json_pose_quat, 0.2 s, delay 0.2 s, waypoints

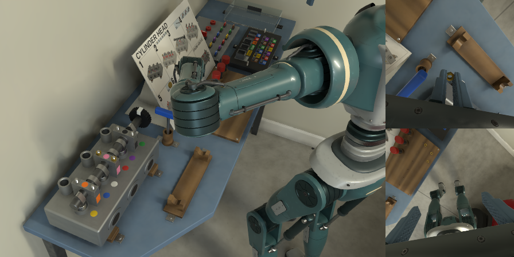R 342 -86 415, 0 0 -100, 0 -100 0, 110. L 268 409 133, 0 0 -100, -95 33 0, 12. Base. Camera -415 815 942, 59 -37 -72, -47 -88 7
{"right": {"position": [0.342, -0.086, 0.415], "rotation": [0.002, -1.000, 0.000, 0.000], "gripper": 0.110}, "left": {"position": [0.268, 0.409, 0.133], "rotation": [0.003, 0.580, -0.814, 0.000], "gripper": 0.012}, "base": [0.000, 0.000, 0.000]}

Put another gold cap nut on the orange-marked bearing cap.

{"right": {"position": [0.342, -0.086, 0.416]}, "left": {"position": [0.249, 0.456, 0.150], "rotation": [-0.001, 0.699, -0.715, -0.001], "gripper": 0.000}, "base": [0.000, 0.000, -0.001]}
